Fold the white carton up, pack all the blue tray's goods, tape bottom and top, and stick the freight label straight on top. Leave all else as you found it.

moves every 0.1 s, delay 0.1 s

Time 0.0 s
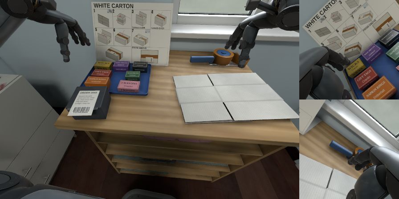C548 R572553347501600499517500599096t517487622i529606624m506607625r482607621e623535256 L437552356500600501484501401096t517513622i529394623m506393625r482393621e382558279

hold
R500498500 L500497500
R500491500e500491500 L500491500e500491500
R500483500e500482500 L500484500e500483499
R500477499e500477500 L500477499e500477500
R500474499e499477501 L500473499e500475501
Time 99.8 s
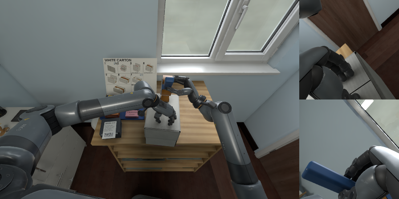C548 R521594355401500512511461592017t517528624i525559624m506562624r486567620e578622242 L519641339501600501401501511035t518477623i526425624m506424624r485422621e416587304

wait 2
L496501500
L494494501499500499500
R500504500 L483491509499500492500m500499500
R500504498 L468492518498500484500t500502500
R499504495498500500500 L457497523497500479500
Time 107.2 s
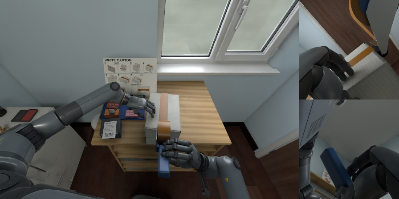C548 R513612287401500511501400507014t526529623i525564625m506554621r486557619e566620198 L497644352542591496410542511045t517484624i526422625m506422625r485422621e404593291

R501496503506500499500
R501496503507500499500
R500497503507500499500
R500500503506500499500i499481493m500498499r500499500
R500503504
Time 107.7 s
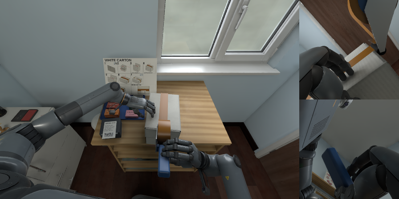C548 R513611286401500511500400501014t527529623i525565625m506554621r487557619e566621199 L497644352542591496410542511045t517484624i526422625m506422625r485422621e404593291

R500504504
R500505503
R501506503 L499508500499500502500
R501506504
R500505504
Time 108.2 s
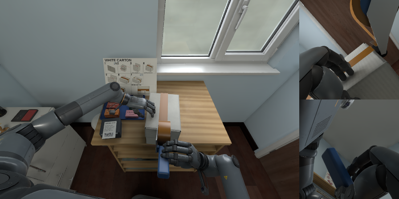C548 R513614287401500511500400501014t526529623i525565626m506554621r487556619e566621200 L497644352542591496410542511045t517484624i526422625m506422625r485422621e404593291

R500505504
R500506503
R500506503t483533485m500499500r500499500
R500505504
R500505504
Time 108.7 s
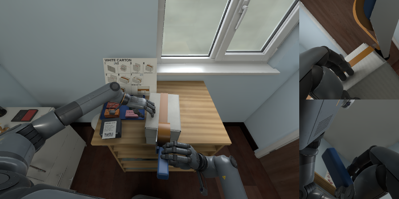C548 R513617287401500511500400501015t526529623i525565626m506555622r487555619e565621201 L497644352542591496410542511045t517484624i526422625m506422625r485422621e404593291

R500506504
R500506504
R501506503i499479492r500499500
R501505503
R500505504
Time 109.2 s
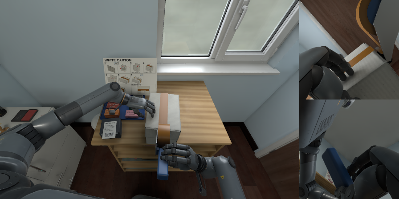C548 R513620286401500511500400501015t526529623i525565625m506555622r487554619e565621201 L497644352542591496410542511045t517484624i526422625m506422625r485422621e404593291

R500506504 Lm500507500
R500506503
R500505503
R500504504m501500500r500499500
hold
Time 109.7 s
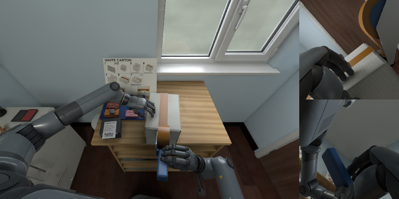C548 R513624287401500511500400501015t526529623i525566625m506555622r487554619e565622202 L497644352542591496410542511045t517484624i526422625m506422625r485422621e404593291

R500501503501500500500
R500499503498500500500
R500498502493501501500
R500497501487500502500 Lm500506499
R500496501483500502500e504493485
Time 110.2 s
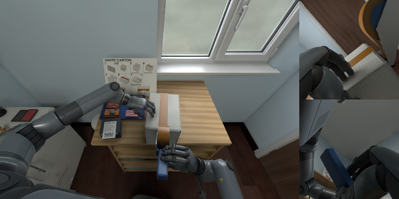C548 R513623286401500512502401516016t523530623i525566625m506558623r487553619e564620198 L497644352542591496410542511045t517484624i526422625m506422625r485422621e404593291

R500495500481500502500
R500491500480500503500t488531485i498476490m501494498r500499500
R499486500480500503500
R497477499480500503500t491531486i499479491m501492497r500495498
R495468499480500503500i499481493r500493497 Lm500506500
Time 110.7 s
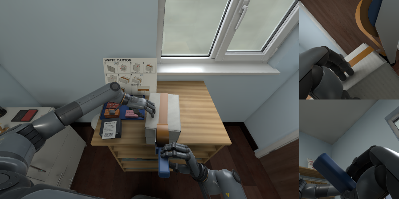C548 R513616286401500512506416554016t511528622i525561624m506560624r486559622e567614186 L497644352542591496410542511045t517484624i526422625m506422624r485422621e404593291

R496470500484500502500
R498478501490500501500 L498506500t500499500i500502500m500505501r500502500
R506490506494500501500t500532488i499484494 L495502500t500493500i499508499m500508500r501507500
R515498511496500501500 L489495501t500488500i499513499m500512500r501512500
R529499514495500501500t502532488i499485494e516500505 L480483500t500489500i499513500m500513500r501512500
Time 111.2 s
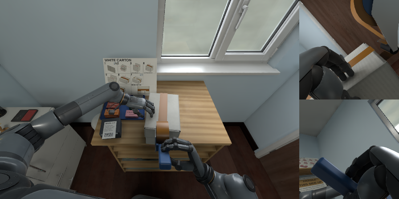C548 R515607287401500511508430571016t508527622i525560624m506560624r486560622e572609181 L495643352541591496410542511033t517478624i526429624m506427625r485428621e403592290

R542495513493500501500 L472470497500498501500t500490500i499507500m500512500r500505500
R551492513491500502500t504533488r500491496 L468468486500495500500t500494498i500503499m500501499r500505500
R554491513489500502500 L468475473500493499500t500502500i500501500m500502500r500502500
R555491516489500502500t505533488 L469481466499492499500t500499500i500502500m500502500r500503500e464472462
R552492521490501502500 L472485466499491499500t501491498i500505499m500505499r500502500e469468462
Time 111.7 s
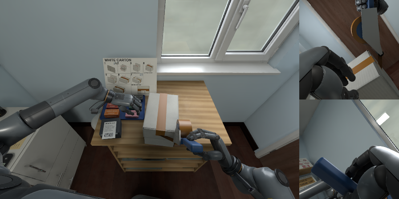C548 R542604296401500511509446584017t509527623i525560624m506560624r486559621e585607185 L478629343542591500409542502018t517471623i525437624m506436625r486437621e386580276

R549493528490501501500t506533488e519502520 L480490474499493499500t500501500i500501500m500501500e478473469
R546493534491500501500e520504526 L488495483499496499500t500499500i500501500m500501500
R542494539491500502500e526502532 L494498492t501492498i500505499m500503499
R541495543491501502500t506534487i499484493r500493497e529499536 Lt500502501i500499500m500500501
R540495544491501501500e527496538 L500500500500500500500t500495499i500503499m500502499
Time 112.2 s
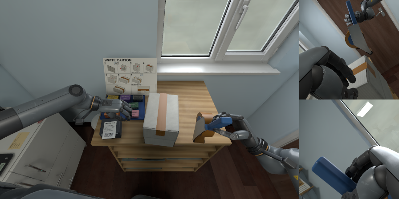C548 R566601314401499511510463592017t511527623i525560624m506560624r486558620e599606200 L472626334542590502410543495005t518463622i524442623m506440624r486438621e379571266

R539494543491500501500 Lt499505502i500496501m500498501
R539494542491500501500t507534487
R539494542492501501500
R538494541492501500500
R535495538492501500500t507534487m500494498r500494497
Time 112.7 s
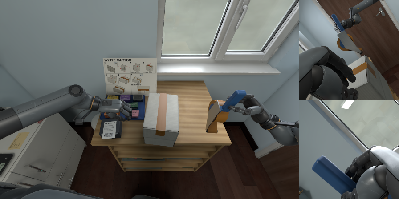C548 R588599337401500511510480597017t512527623i525561624m506559624r486557620e611602223 L472626334542591503410543495012t517467624i525439624m506439625r486438621e379571266

R526496529494501501500
R517496518496501500500e509488518
R507497507t508534487e507491507
R502498501e502497501
Re499501499
